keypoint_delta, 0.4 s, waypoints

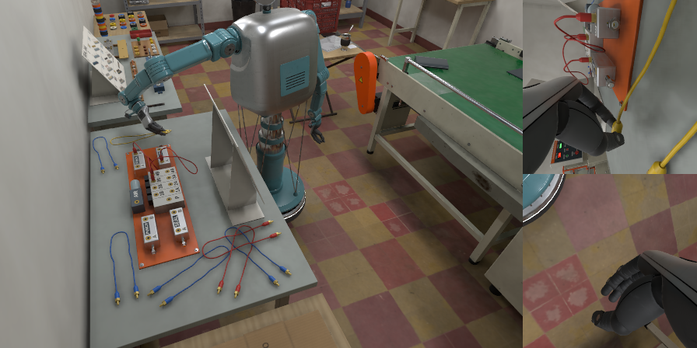R 413 1351 1840, 60 70 -39, -37 67 64, 25, tips 15 27 124, 21 67 125, 4 67 126. L -446 952 1350, 70 70 11, -25 10 96, 2, tips 13 -34 124, 16 -58 125, 7 -44 70. Base. Camera 1795, 1 67 75, 100 -2 0

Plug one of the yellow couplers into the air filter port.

R500500500502497497498503503t500500500i500500500m500500499 L500470499501499496499500505t502492498i501506498m500500495 B500500500
